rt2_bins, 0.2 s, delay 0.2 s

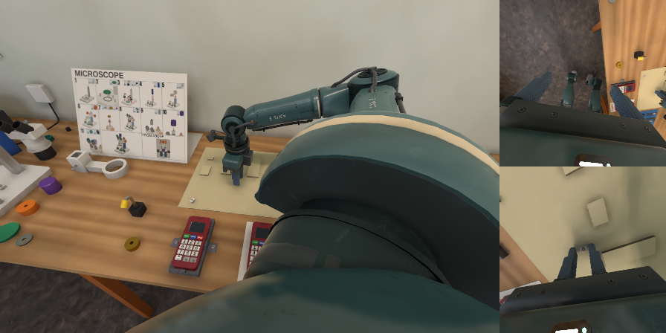R 356 -433 807, 0 0 -100, 30 -96 0, 23. L 471 96 1120, 0 0 -100, 0 -100 0, 110. Base. Head -57 43. Camera 75 -69 1286, 40 -61 -68, -84 -55 0

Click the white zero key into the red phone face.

0 128 128 128 128 128 128 235 128 128 128 128 128 128 0 128 128 128 128 128
